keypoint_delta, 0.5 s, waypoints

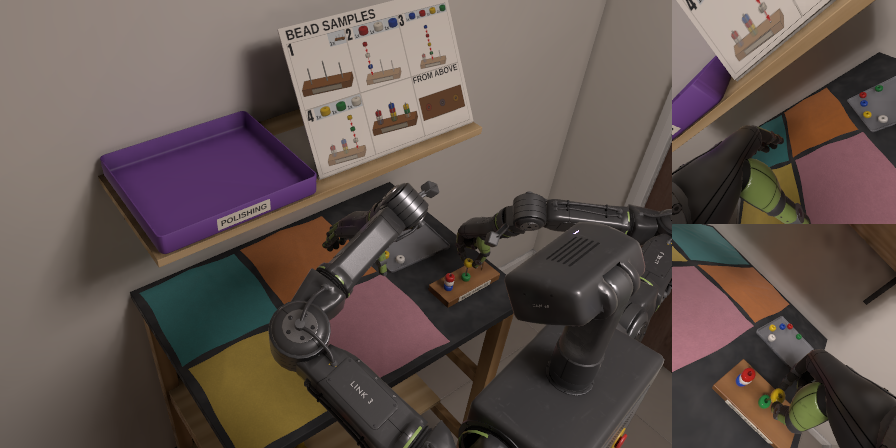R 333 1034 1091, 0 100 -1, -71 1 70, 8, tips 15 30 124, 15 62 125, 7 45 63, -10 42 56, -22 42 51. L 67 886 942, 0 100 0, 71 0 -70, 96, tips 15 12 123, 21 -106 124, 4 -106 125, -13 -107 122, -28 -104 102. Base. Camera 1119, 1 65 76, 100 -2 0

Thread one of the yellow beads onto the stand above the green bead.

R500517500495500505506500494t501511497i502489496m500500500r500499501l500500500 L500499500
